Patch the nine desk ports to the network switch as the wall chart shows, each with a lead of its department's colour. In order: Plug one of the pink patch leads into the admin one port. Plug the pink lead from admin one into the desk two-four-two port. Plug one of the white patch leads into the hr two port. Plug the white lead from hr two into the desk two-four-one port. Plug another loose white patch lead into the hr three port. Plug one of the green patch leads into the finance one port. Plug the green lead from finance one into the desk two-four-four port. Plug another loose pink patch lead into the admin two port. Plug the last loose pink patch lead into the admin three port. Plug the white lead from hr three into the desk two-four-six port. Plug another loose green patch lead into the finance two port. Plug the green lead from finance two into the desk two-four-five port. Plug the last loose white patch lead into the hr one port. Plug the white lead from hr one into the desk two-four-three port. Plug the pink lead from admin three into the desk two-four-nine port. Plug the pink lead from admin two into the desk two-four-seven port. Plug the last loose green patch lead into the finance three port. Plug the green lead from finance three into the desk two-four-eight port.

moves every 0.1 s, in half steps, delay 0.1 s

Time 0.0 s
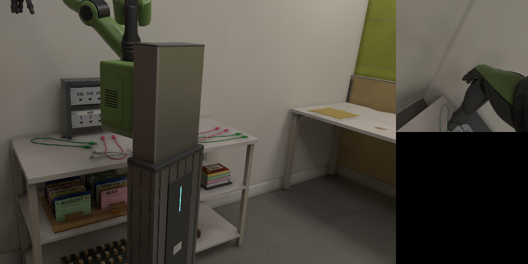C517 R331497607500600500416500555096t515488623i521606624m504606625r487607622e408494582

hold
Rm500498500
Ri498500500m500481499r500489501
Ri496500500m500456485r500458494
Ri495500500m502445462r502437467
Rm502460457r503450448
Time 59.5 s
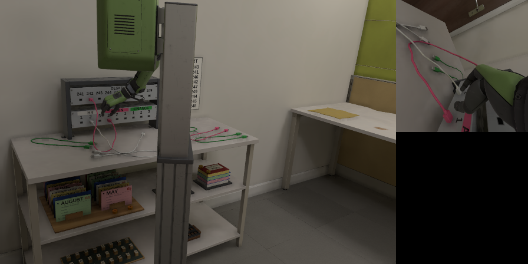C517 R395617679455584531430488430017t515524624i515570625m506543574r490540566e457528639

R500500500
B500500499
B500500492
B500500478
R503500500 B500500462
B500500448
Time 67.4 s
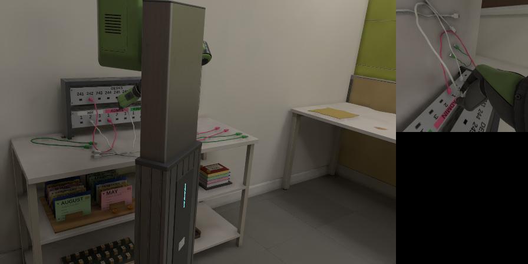C517 R418604673468550580422534448002t515535623i516559625m506545563r490543556e508528631

R500498500500500500500
hold
hold
hold
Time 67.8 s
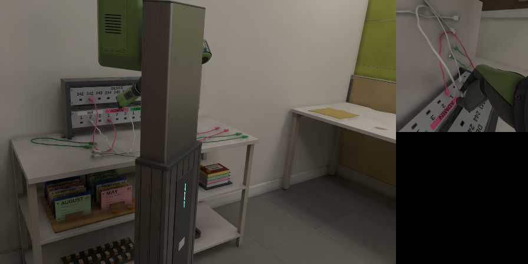C517 R417603672467550580423534447002t515535623i516559625m506545563r490543556e508527632

R500490500e500490500
R500474500e500474500
R500456498e499454504
R500446498e497444508
R500446498e497442508
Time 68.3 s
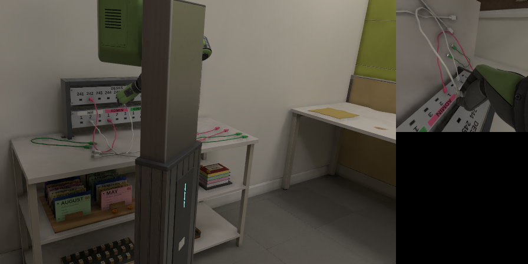C517 R417598672467550580423534447002t515535623i516559625m506545563r490543556e508522632

R502452498e500452502
R504466499e503470492
R502484500
hold
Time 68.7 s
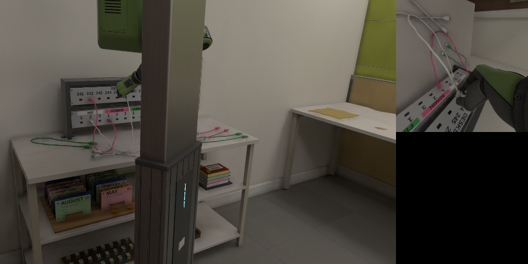C517 R417588672467550580423534447002t515535623i516559625m506545563r490543556e508512632

R498500500
hold
hold
hold
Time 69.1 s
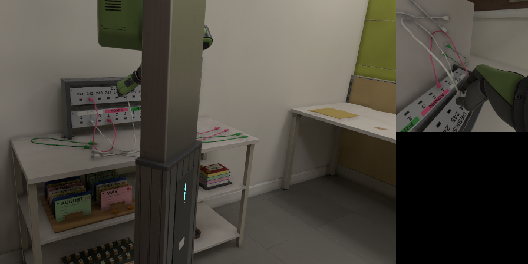C517 R417588672467550580422534447002t515535623i516559625m506545563r490543556e508512632

B500500508
B500500523
B500500541
R496500499 B500500556
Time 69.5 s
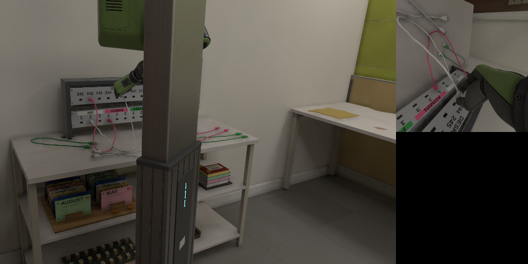C517 R411588670464550579425534444002t515535623i516559625m506545563r490543556e505512633

B500500565
R497498497 B500500569
B500500567
B500500561
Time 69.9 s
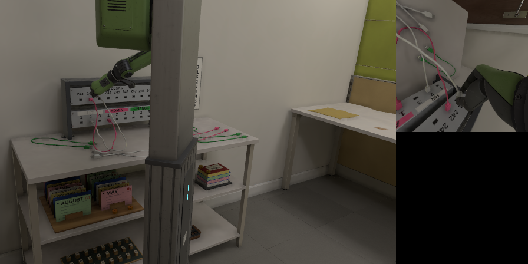C517 R380587655448550569438534429002t515535623i516559625m506545563r490543556e479512640

B500500549
B500500534
R502500501 B500500516
R503500502
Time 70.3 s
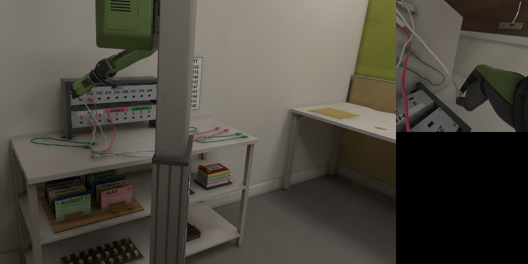C517 R366587646441550563446534423002t515535623i516559625m506545563r490543556e467512641

hold
hold
hold
hold
